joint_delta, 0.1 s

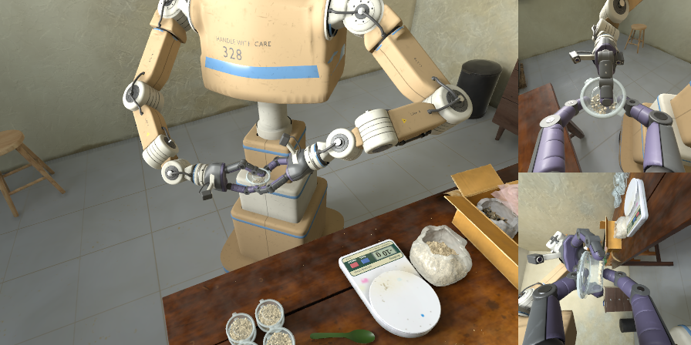R joints 51 11 -81 62 -27 42 -147, 347 112 887, -21 98 -8, 2 -7 -100, 18, tips 0 -32 145, 0 3 145. L joints 26 50 -37 117 -51 1 138, 350 115 899, 20 -84 -51, -97 -22 0, 40, tips 0 27 146, 0 -29 146. Torso joints 496. Camera 897 425 1458, -66 -38 -65, -42 90 -10

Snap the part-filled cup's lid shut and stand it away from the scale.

R499499498498500500498485t500526492i500470480 L502501501501499501503485t500491497i500514496
